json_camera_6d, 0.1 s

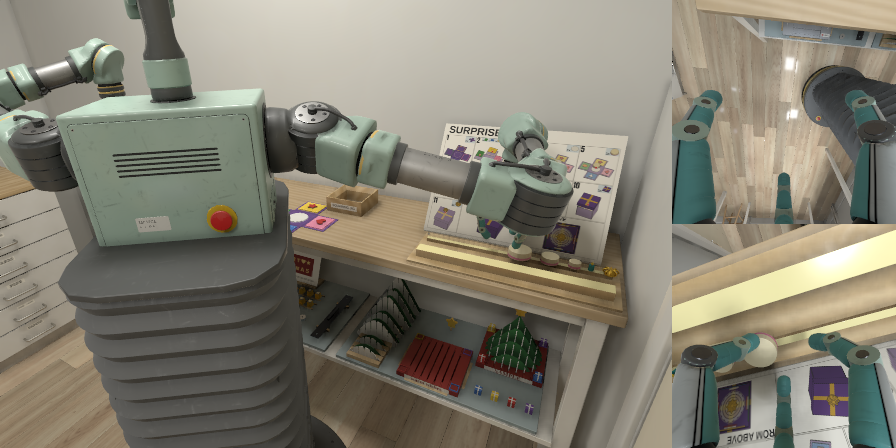R 398 26 946, 4 89 45, -24 -43 87, 63, tips 0 -40 146, 34 20 146, -34 20 147. L -551 -183 1073, 4 90 44, 99 -8 6, 142, tips 0 82 147, 71 -41 147, -71 -41 147. Base. Camera 1342, -4 -90 -44
{"right": {"position": [0.398, 0.026, 0.946], "rotation": [-0.971, 0.138, -0.196, -0.236, -0.427, 0.873], "gripper": 0.063, "thumb": [0.000, -0.040, 0.146], "index": [0.034, 0.020, 0.146], "middle": [-0.034, 0.020, 0.147]}, "left": {"position": [-0.551, -0.183, 1.073], "rotation": [-0.094, -0.436, 0.895, 0.995, -0.081, 0.065], "gripper": 0.142, "thumb": [0.000, 0.082, 0.147], "index": [0.071, -0.041, 0.147], "middle": [-0.071, -0.041, 0.147]}, "base": [0.000, 0.000, 0.000]}

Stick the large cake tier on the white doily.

{"right": {"position": [0.428, 0.037, 0.935], "rotation": [-0.972, 0.142, -0.188, -0.231, -0.424, 0.876], "gripper": 0.064, "thumb": [0.000, -0.040, 0.146], "index": [0.034, 0.020, 0.146], "middle": [-0.035, 0.020, 0.146]}, "left": {"position": [-0.551, -0.183, 1.073], "rotation": [-0.094, -0.436, 0.895, 0.995, -0.082, 0.065], "gripper": 0.142, "thumb": [0.000, 0.082, 0.147], "index": [0.071, -0.041, 0.147], "middle": [-0.071, -0.041, 0.147]}, "base": [0.000, 0.000, 0.000]}
